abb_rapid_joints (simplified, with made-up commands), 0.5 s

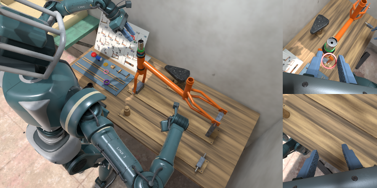R joints 88 107 -105 120 -85 57 -37, 317 -425 199, 26 26 -93, 71 -70 0, 54. L joints 97 20 -71 92 -88 76 9, 491 -55 458, 25 -53 -81, -90 -43 0, 34. Torso joints 399. Base. Camera -114 -582 1106, 45 35 -82, 61 -79 0
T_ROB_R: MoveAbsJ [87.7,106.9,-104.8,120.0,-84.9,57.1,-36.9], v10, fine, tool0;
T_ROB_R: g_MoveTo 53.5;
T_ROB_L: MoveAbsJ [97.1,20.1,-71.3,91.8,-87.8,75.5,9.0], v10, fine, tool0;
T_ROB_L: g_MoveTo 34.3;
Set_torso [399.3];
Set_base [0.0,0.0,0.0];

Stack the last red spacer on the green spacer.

T_ROB_L: MoveAbsJ [98.1,11.4,-72.7,81.5,-89.2,74.5,7.7], v100, fine, tool0;
T_ROB_L: g_MoveTo 28.4;
Set_base [-0.1,0.0,0.0];
